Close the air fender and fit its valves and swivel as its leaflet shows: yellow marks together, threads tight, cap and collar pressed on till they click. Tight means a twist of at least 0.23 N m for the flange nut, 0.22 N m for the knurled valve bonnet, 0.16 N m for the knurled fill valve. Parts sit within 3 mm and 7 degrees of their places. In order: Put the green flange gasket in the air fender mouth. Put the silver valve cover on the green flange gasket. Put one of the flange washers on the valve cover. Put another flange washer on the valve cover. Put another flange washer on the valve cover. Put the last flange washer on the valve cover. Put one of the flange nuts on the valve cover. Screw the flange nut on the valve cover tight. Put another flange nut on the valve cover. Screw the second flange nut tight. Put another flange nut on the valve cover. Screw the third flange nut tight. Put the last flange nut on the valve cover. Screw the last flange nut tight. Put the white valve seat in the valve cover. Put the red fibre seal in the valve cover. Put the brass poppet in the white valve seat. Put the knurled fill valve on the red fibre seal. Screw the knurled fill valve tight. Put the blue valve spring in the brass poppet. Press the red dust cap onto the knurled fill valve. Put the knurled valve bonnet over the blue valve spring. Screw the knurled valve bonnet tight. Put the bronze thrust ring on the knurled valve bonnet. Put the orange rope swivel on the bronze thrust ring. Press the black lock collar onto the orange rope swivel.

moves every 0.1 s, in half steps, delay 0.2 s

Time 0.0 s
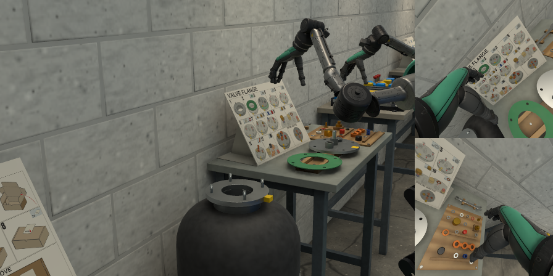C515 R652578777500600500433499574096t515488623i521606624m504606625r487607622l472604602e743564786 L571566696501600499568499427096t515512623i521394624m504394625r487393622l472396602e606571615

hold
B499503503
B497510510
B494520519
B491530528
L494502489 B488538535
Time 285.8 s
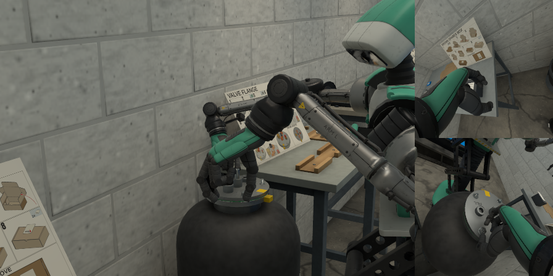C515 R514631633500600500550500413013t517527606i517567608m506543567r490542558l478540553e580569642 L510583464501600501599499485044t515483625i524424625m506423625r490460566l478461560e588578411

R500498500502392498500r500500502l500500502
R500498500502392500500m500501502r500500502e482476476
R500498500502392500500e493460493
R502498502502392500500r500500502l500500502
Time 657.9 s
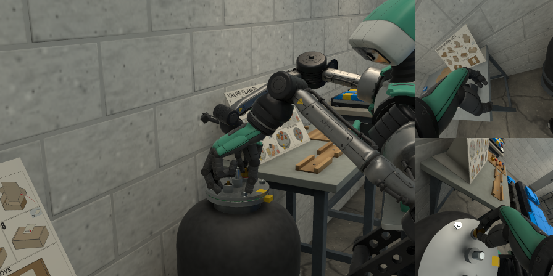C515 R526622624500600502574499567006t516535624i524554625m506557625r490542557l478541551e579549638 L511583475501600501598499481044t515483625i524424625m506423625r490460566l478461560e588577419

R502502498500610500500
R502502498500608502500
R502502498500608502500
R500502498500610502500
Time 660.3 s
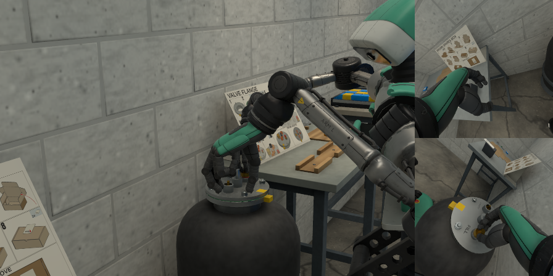C515 R526623623501600499451500413009t516532625i524555625m507558625r490543556l478542551e614555663 L512583475501600501598499481044t515483625i524424625m506423625r490460566l478461560e588577419

R498498500500388500500t500499500i500506500r500499504l501498505
R500498500500386500500r500498507l501499504
R500498500500386500500l501499506
R500498500500386498500r500499504
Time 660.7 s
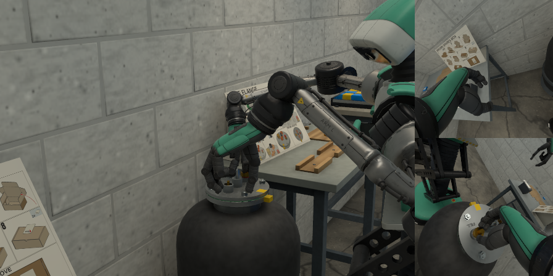C515 R526622623500600500523500403019t515529625i524563625m507563625r490542559l478540552e597558655 L511583475501600501598499481044t515483625i524424625m506423625r490460566l478461560e588577419

R500498500502386498500r500500502l500499504
R500498500502386500500r500500502l500500502e455484448
R500498500502388500500l500500501e470466457
R500498500502388500500
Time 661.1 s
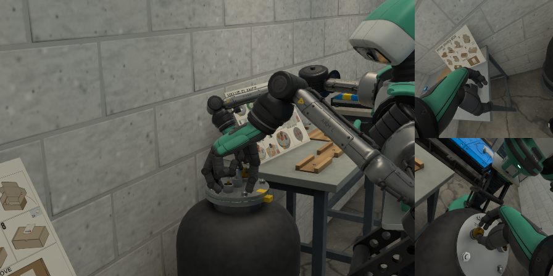C515 R526622623500600500586500449019t515530624i524564625m507563625r490540565l479539558e582559642 L511583475501600501598499481044t515483625i524424625m506423625r490460566l478461560e588577419

R500498502502386500500e493460482
R500498502502386500500
R500498502502388500500
R500498502502388500500
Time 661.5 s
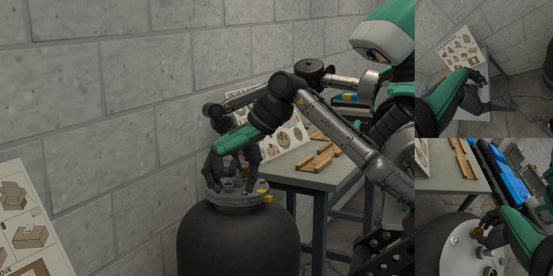C515 R526622623500600500596500527019t515530624i524564625m507563625r490540566l479539559e578552636 L511583475501600501598499481044t515483625i524424625m506423625r490460566l478461560e588577419

R500498502500388500500
R500498500500388500500
R502498500500388500500
R502498500500388500500
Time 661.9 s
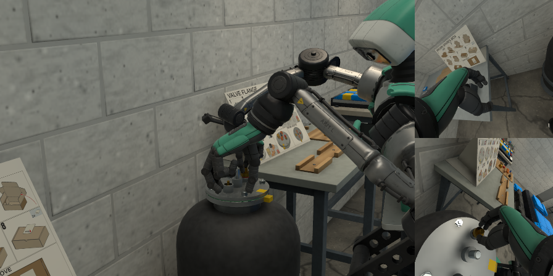C515 R526622624499600501547500588019t515530624i524564625m507563625r490540566l479539559e582545640 L511583475501600501598499481044t515483625i524424625m506423625r490460566l478461560e588577419

R500498500500390502500
R502500500500390502500
R502500498500388500500e593518565
R502500498500388500500e599540565
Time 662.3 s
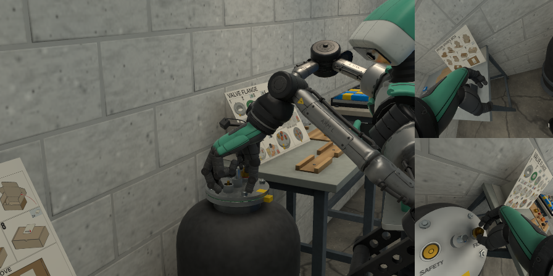C515 R526622624499600500469500595019t515530624i524564625m507563625r490540566l479539559e594541649 L512583475501600501598499481044t515483625i524424625m506423625r490460566l478461560e588577419

R500502500498390500500
R500502502498394502500e588546542
R498502502498400502500
R497502504498432502500
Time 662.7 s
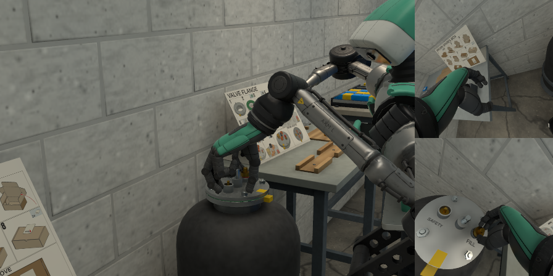C515 R526622623500600500410500544019t515530624i524564625m507563625r490540566l479539559e613546661 L512583475501600501598499481044t515483625i524424625m506423625r490460566l478461560e588577419

R498498502498470502500
hold
hold
Rt500501500i499499500m500499500
